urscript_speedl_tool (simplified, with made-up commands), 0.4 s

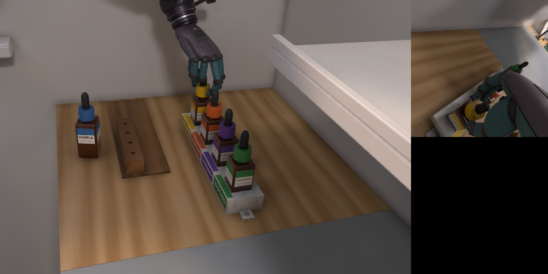R 23 409 868, 0 100 0, 69 0 -72, 38, tips 15 20 124, 24 72 126, 7 73 125, -10 42 61, -22 40 55. Base. Camera 534, 4 53 85, 100 -7 0

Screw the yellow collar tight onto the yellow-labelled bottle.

speedl(in_tool([-0.001, -0.001, -0.001, 0.01, 0.00, -1.96]), a=5)
rq_move(153)
set_thumb([0.000, 0.000, 0.000])
set_index([0.000, 0.002, -0.001])
set_middle([0.000, 0.000, 0.000])
set_ring([-0.001, 0.001, 0.004])
set_little([0.000, -0.001, 0.006])
set_base([0.000, 0.000, 0.000])
